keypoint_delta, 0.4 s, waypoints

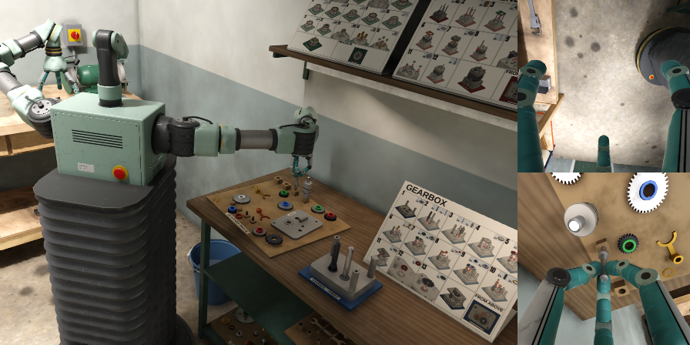R 225 731 1507, 0 100 0, -95 0 30, 5, tips 0 -10 147, 9 5 147, -9 5 146. L -777 521 1658, 0 100 0, 99 0 -15, 142, tips 0 82 147, 71 -41 147, -71 -41 147. Base. Camera 842, 4 44 90, 100 -9 0

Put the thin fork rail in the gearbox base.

R500496500496499501506499498t500513493i484491489m515491490 L500500500 B500500500
